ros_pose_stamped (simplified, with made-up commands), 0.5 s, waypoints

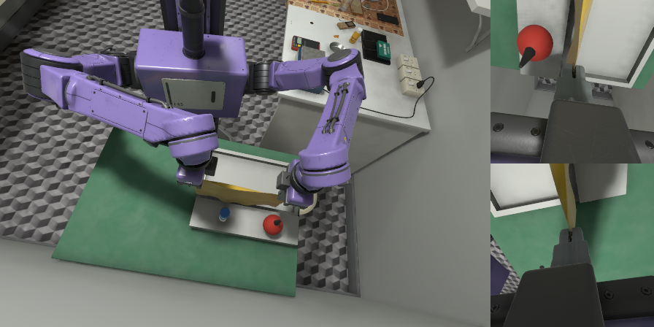R 461 7 162, 0 0 -100, 97 -24 0, 2. L 515 230 160, 0 -1 -100, -97 24 0, 2. Base. Camera 652 26 698, -39 18 -90, 8 98 16
right_pose: {position: {x: 0.4612, y: 0.0073, z: 0.1617}, orientation: {x: 0.787, y: 0.617, z: -0.003, w: 0.000}}
right_gripper: {position: 0.0024}
left_pose: {position: {x: 0.5146, y: 0.2297, z: 0.1602}, orientation: {x: 0.618, y: -0.786, z: 0.002, w: 0.004}}
left_gripper: {position: 0.0024}
base: {forward: 0.0000, left: 0.0000, turn_left: 0.000}

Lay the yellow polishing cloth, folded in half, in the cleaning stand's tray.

right_pose: {position: {x: 0.4803, y: 0.0501, z: 0.1577}, orientation: {x: 0.785, y: 0.620, z: -0.002, w: 0.001}}
right_gripper: {position: 0.0031}
left_pose: {position: {x: 0.5328, y: 0.2715, z: 0.1572}, orientation: {x: 0.618, y: -0.786, z: 0.001, w: 0.001}}
left_gripper: {position: 0.0031}
base: {forward: 0.0001, left: 0.0000, turn_left: 0.000}
